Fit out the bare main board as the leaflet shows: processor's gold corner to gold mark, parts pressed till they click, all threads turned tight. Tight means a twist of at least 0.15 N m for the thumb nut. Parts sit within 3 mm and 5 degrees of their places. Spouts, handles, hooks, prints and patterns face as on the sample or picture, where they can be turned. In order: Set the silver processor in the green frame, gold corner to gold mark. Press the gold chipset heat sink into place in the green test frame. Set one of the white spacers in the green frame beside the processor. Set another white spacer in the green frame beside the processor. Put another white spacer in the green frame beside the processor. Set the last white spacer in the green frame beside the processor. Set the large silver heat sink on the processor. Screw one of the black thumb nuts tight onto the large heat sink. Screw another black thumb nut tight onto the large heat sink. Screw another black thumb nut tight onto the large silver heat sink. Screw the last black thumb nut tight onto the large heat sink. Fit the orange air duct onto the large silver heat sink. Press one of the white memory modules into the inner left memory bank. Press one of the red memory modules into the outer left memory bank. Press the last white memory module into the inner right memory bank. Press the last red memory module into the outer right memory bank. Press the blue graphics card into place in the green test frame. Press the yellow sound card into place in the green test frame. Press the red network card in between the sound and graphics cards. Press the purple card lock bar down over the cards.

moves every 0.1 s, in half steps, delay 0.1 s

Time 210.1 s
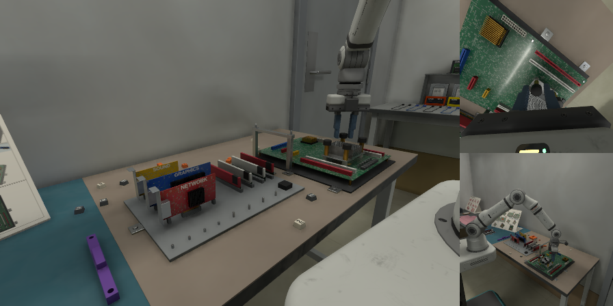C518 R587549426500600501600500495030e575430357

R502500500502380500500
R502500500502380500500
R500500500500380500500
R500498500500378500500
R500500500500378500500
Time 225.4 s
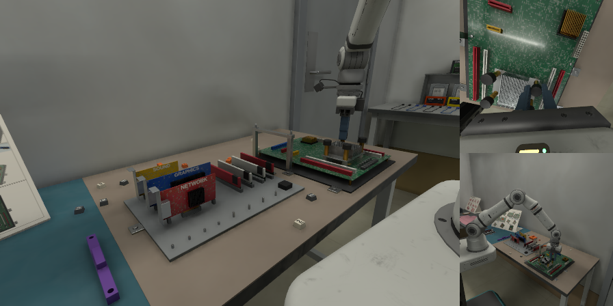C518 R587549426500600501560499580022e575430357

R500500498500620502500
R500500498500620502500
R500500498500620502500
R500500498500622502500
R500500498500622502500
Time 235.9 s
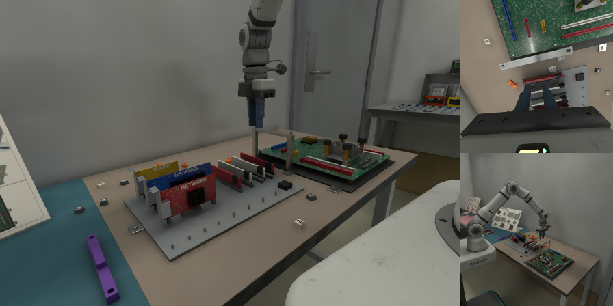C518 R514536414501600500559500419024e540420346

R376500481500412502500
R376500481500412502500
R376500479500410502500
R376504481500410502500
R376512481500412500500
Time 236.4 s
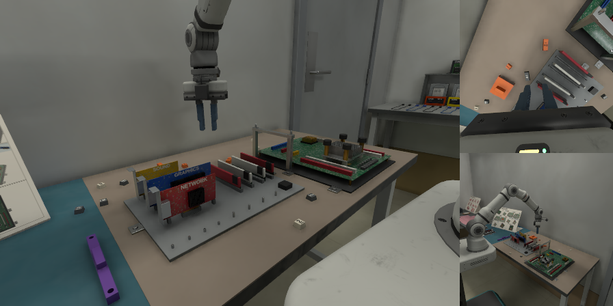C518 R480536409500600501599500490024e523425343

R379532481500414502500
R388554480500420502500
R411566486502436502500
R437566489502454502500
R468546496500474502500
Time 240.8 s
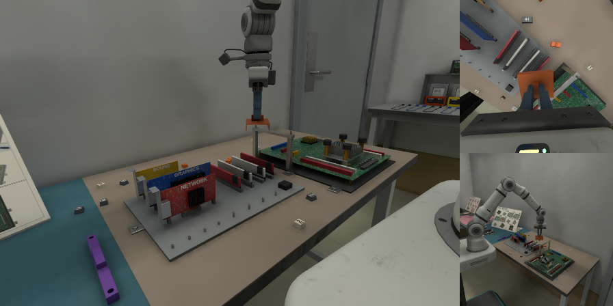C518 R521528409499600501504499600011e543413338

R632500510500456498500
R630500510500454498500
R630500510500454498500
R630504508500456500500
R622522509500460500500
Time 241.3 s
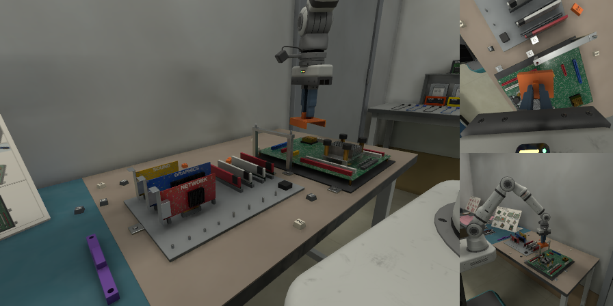C518 R553528411499600501467499594011e560412339

R608542509502464498500
R580558505502472498500
R550564503500482498500
R522548501
R506528501500496500500
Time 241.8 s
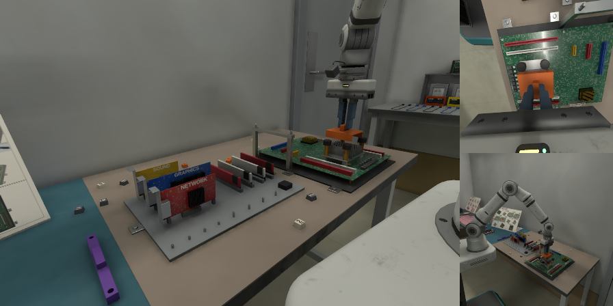C518 R582540413500600501438499578011e572418346

hold
R500502500
hold
hold
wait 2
R498498500500502498500
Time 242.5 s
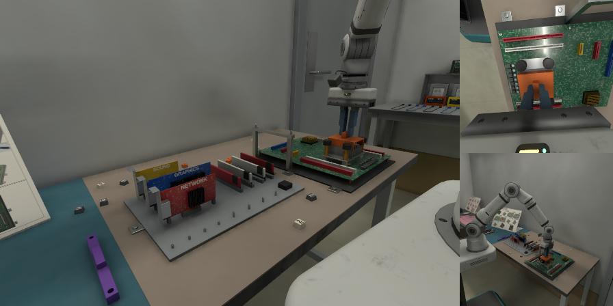C518 R583544413500600501436499577011e573420348

hold
hold
R500504500
R500508500
R500512500
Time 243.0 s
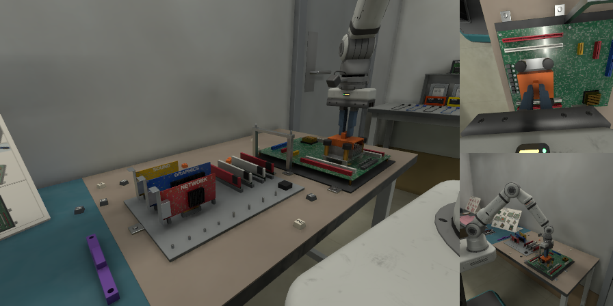C518 R583544413501600501437500578011e572420348

R500512500
R500512500
R500510500
R500510500
R500510500
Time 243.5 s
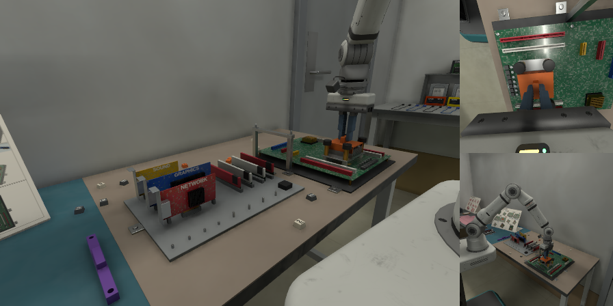C518 R583547413501600501437500578011e572421349

R500508500
hold
hold
R500500500
R500498500
R500496500
hold
hold
R500500500
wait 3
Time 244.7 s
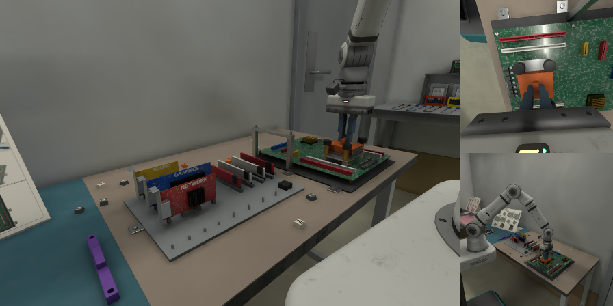C518 R583548413501600501437500578011e573422350

R500500500500500500510
R500500500500500500506
hold
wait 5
R500488500
R498472500
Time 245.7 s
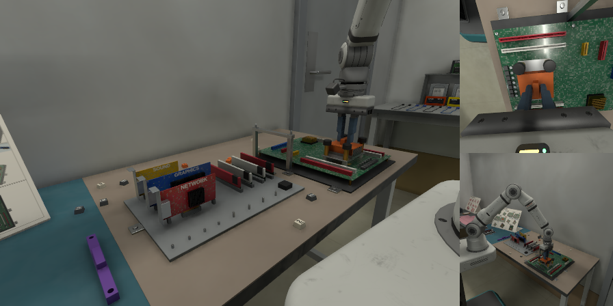C518 R583548413501600501437500578017e573422350

R490450499500506500500
R476434497500516500500
R447438491500534500500
R417452486500552500497
R393474483498566500500
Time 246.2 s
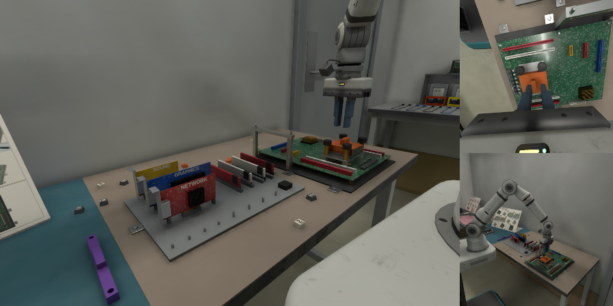C518 R577536412501600501448499585017e569415343

R380492479498576502500
R376500479500580502500
R374500478500580500500
R374506478500582500500
R374516480500582502500
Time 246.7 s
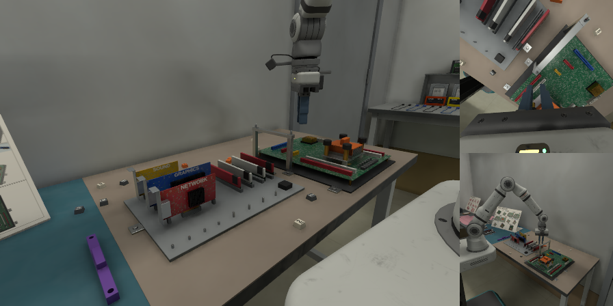C518 R545532407501600501514499599014e554412338

R379540481500578502500
R387562482500572502500
R411572486500558502500
R439570489500540502500
R469550494500522502500
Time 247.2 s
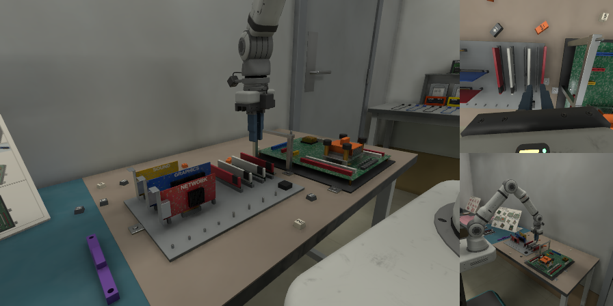C518 R514544402500600500573500569014e537418342

R488526498
R498508500502502500500
hold
hold
R502500500
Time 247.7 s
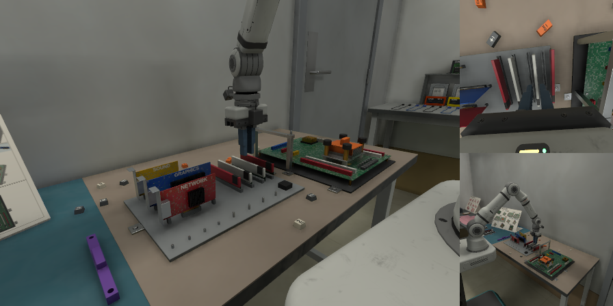C518 R510551401499600501579500561014e534422346

hold
hold
hold
R500502500
R500508500
R500518500
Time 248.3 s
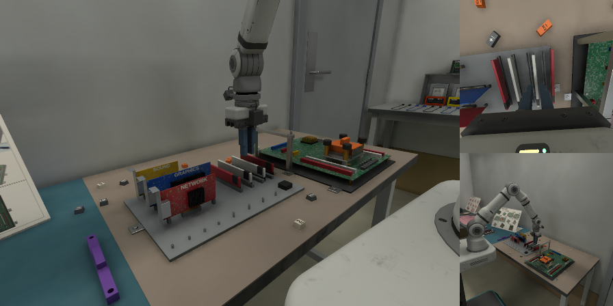C518 R510552401499600501579500561014e534422346

R502528500498500502500
R500534500
R500532500
R500524498
R500512500
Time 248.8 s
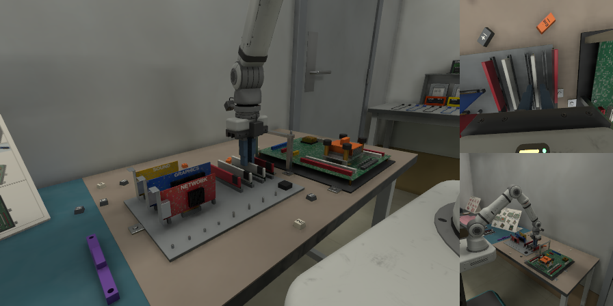C518 R510560401499600500579501561014e532427350

hold
R500500500
R500500500500500500486
hold
hold
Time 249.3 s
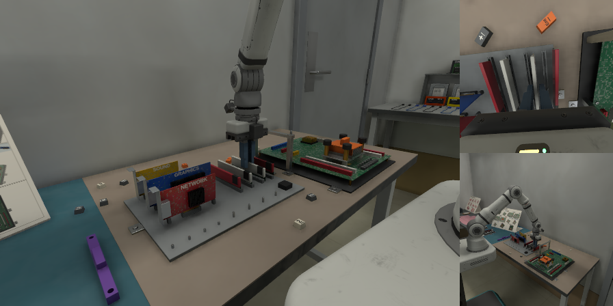C518 R510561401499600500579501561007e532428350

hold
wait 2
R502492498
R506482499
R518458501
R536432501
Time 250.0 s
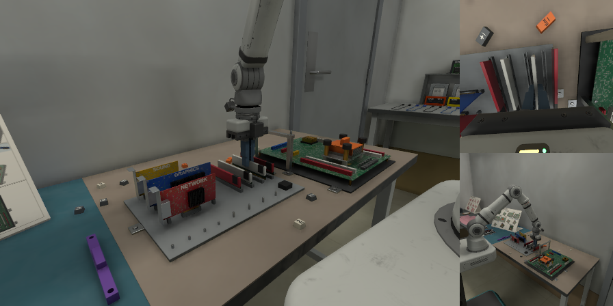C518 R511559401499600500579501561006e533427350

R567412499500498500500
R593404497
R609406499500498498500
R617414498
R622440497
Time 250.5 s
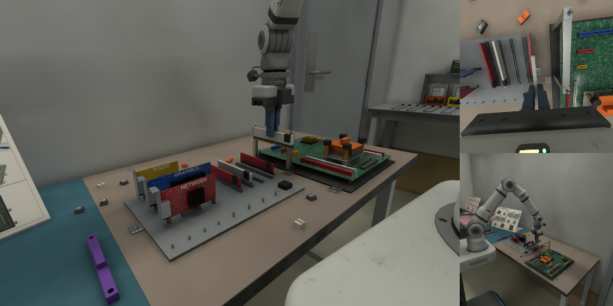C518 R530537401499600501578501562006e547412338

R621470499500498498500
R611510499
R599542498
R573570498
R547582498
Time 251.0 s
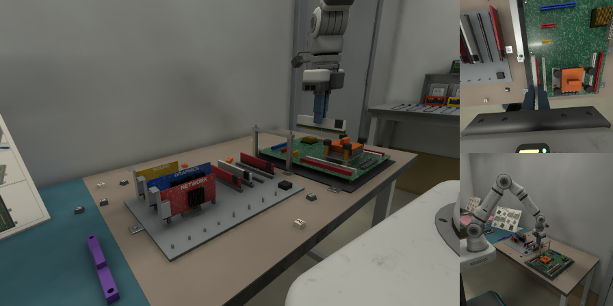C518 R560533400499600501578500563006e561409335

R522580499
R506566499
R500542500
R500520500
R500506500
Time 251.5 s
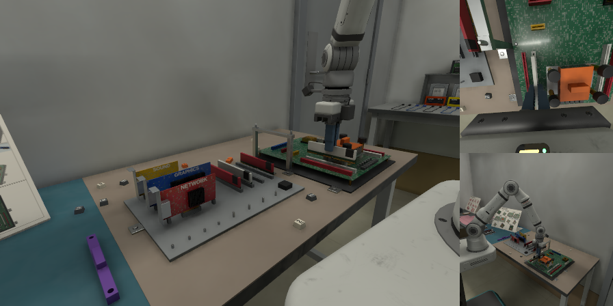C518 R567551400500600500578500563006e564417346

hold
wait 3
R500500500
R500504500500498500500
R500506500
R500504500
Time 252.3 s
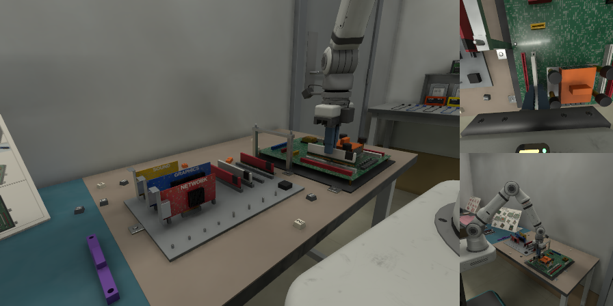C518 R567552400500600501577500563006e564418347

R500504500
R500506500
R500508500
R500508500
R500510500
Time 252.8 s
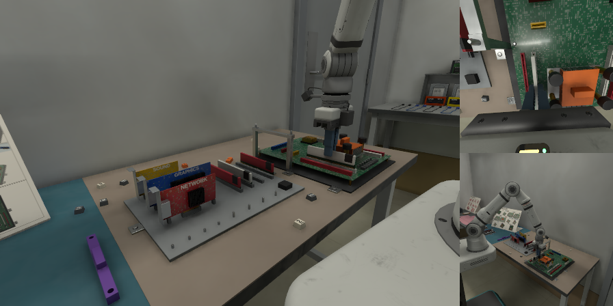C518 R567554400500600500577500564006e564419348

R500508500
R500506500
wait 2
R500508500
R500512500
R500516500
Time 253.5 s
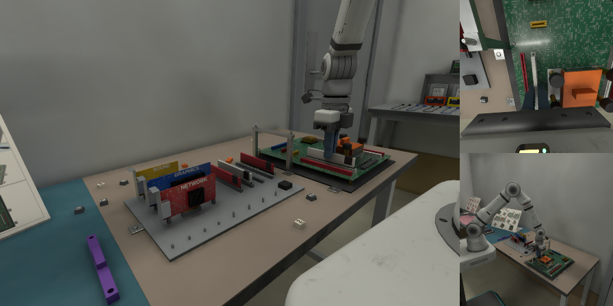C518 R567555400500600501577499564006e565420349

R500522500
R500526500
R500532500
R500536500
R500542500
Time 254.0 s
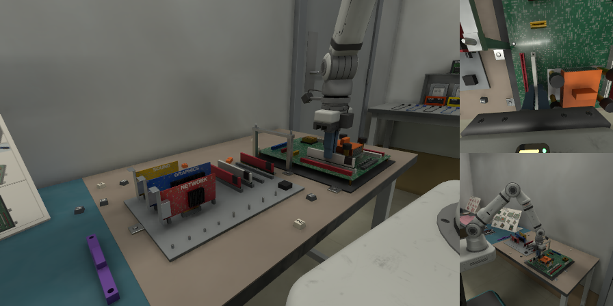C518 R567556400500600501577499563006e565420349

R500544500
R499502504
R500502502
R499504506
hold
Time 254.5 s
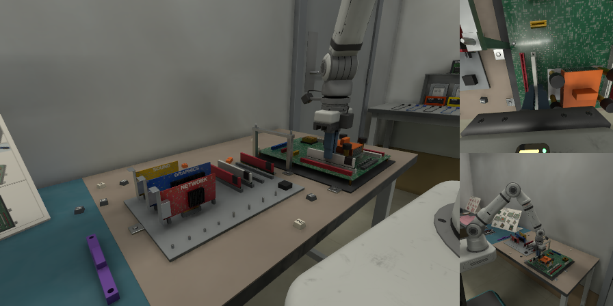C518 R567556400500600501577499563006e564420349

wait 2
R499502506
R499500506
hold
R499498506
hold
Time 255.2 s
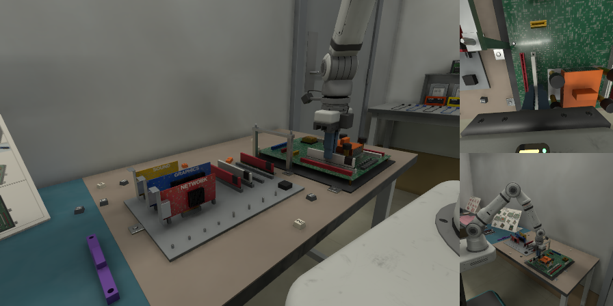C518 R567556400500600500577500564006e565420349

hold
R500500500
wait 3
R500500500500500500510
R500500500500500500507
hold
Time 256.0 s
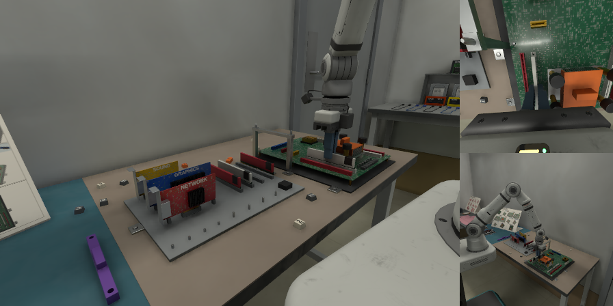C518 R567556400500600500577500564006e565420349

R500500500
hold
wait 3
R500492502
R499480504
R495458505
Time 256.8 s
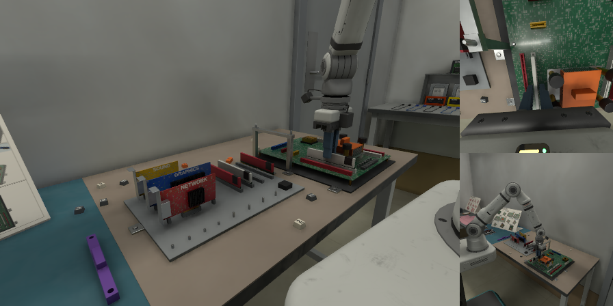C518 R567555401500600500577500564013e565420349

R485436504
R463420507
R438418509500502500503
R413436516
R394462519500502500500
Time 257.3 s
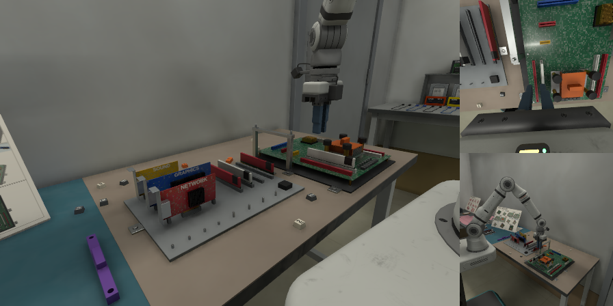C518 R557536403500600501578499563016e560412339

R384492520
R382518518500502502500
R388546519500504502500
R400566518
R425570514
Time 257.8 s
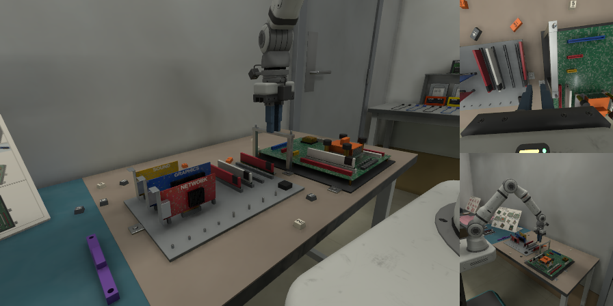C518 R529538407500600501579500561016e546416342

R453564507
R477544503
R492522501
R500508500
hold
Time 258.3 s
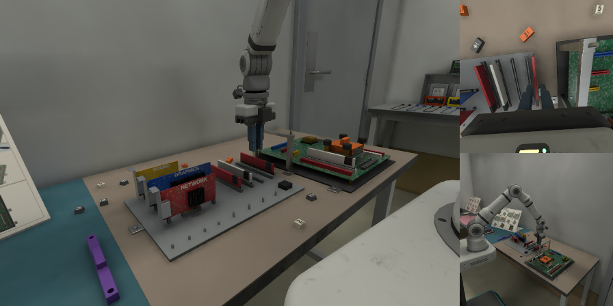C518 R517552409500600501579500561016e537425350

hold
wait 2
R500502498
R498508498
R499518496
R501528496
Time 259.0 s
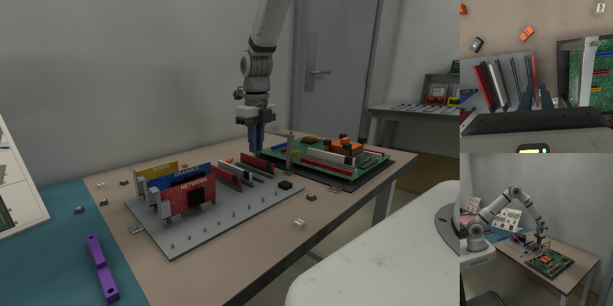C518 R517553409499600501579500561016e537425350

R500532498500502502500
R500530500
R500522500500500500500
R500512500
hold
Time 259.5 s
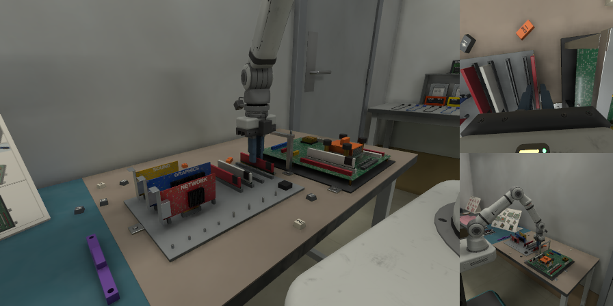C518 R517560409499600500580501560016e536430354

hold
R500500500500500500484
hold
hold
hold
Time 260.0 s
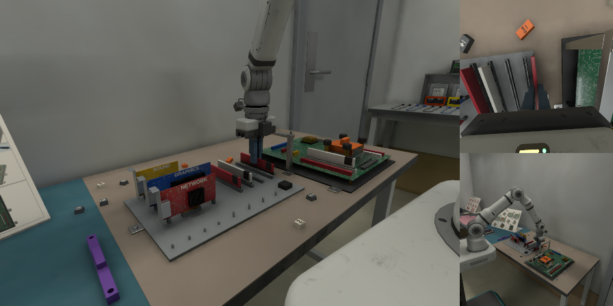C518 R517561409499600500580501560006e536430354

hold
hold
R500492498
R502482498
R508458497
R521432495
